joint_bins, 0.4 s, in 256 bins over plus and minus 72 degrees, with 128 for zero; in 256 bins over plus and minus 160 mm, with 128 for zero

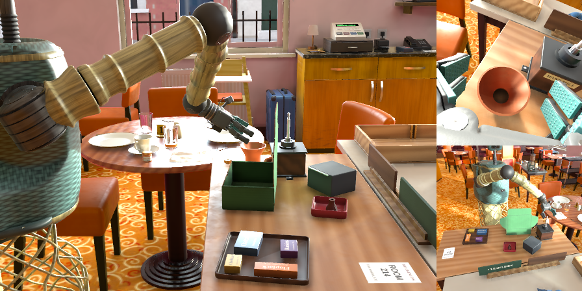R joints 115 0 52 100 -123 -76 -52, 817 132 911, 80 -24 -55, -29 -96 -1, 112. Torso joints 580. Base. Camera 17 -1481 1408, 37 88 -29, 92 -39 -2

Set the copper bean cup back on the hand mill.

127 127 127 128 127 128 129 255 128 128 128 128
